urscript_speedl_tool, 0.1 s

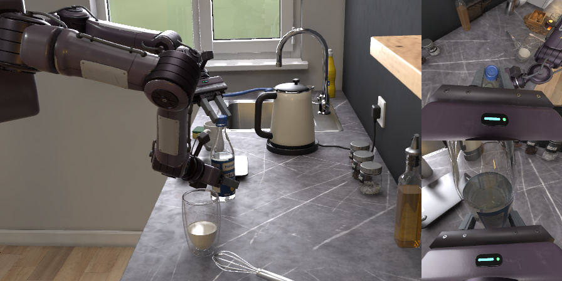R 15 570 1331, 62 52 59, 69 0 -73, 65. L 9 383 1328, 42 59 -69, -85 1 -52, 30. Camera 621, -1 32 95, 100 4 0

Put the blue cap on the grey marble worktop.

speedl(in_tool([0.000, 0.000, 0.000, 0.00, 0.00, 0.00]), a=5) # right
rq_move(127) # right
speedl(in_tool([-0.001, 0.003, -0.002, 0.70, 0.01, -0.55]), a=5) # left
rq_move(255) # left
